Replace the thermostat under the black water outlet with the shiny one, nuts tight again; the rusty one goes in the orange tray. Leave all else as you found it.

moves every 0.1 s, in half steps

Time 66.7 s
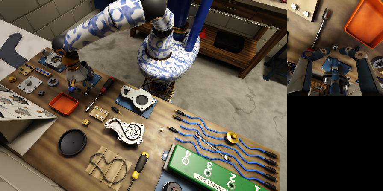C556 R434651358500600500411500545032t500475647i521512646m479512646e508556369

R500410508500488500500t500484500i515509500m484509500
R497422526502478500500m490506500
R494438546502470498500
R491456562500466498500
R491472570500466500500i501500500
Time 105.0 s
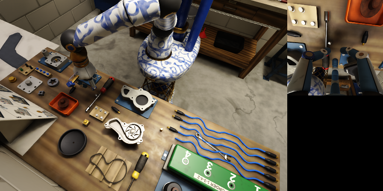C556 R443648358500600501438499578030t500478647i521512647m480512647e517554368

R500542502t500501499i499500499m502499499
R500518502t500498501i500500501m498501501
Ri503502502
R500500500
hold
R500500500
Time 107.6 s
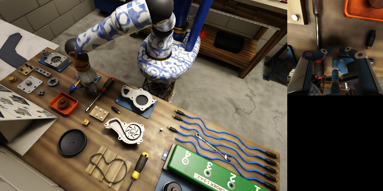C556 R441659362500600500437500578027t500479646i519511646m482511647e512557367

R511488486
R521492473
R517496479
hold
R500500500
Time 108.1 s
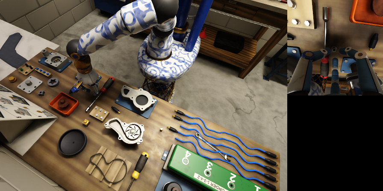C556 R444657358500600500437500578027t500478647i519511646m482511647e516556367

hold
R500500500500492500500t500503500i498499500m502498500
R500500500500458500500t500504499i496498498m505497498
R502500500500420500500t500513494i484491491m517490491e489484516
R502500498500400500500t500501500i499500500m501500500
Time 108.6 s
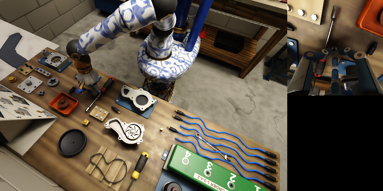C556 R444658358500600500417500555014t500484645i513508644m487507644e514554369

R502502498500394500500t500507497i491495496m509495495
R500504500500396500500t500495504i506504505m493504505
R500508498500406500500t500502499i497498499m503498499
R500516498500444500500t500495503i506503504m493504504
R502522500
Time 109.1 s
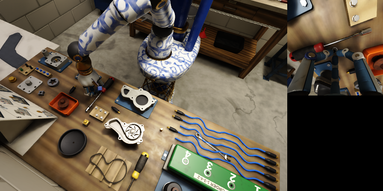C556 R445659358500600500403499477009t500486645i511506644m490506644e509550375

R502520500500498500500
R500516500
R500512500t500499500
hold
R500504502500500500500
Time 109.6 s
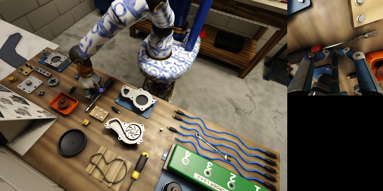C556 R445663358500600500403500474018t500484646i515509647m485509647e508551374

hold
Rt500497501
Rt500496501
Rt500500501i497499500m502499500
Rt500503501i495497500m504498500
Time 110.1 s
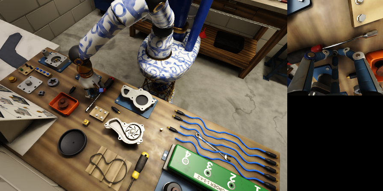C556 R445663358500600500403500474018t500484646i515508647m485509647e508551374

R504502500
Rt500504500i496498500m505497500
Rt500502499i497498498m504498498
Rt500506497i492495495m509495495
Rt500510494i487492491m513492491
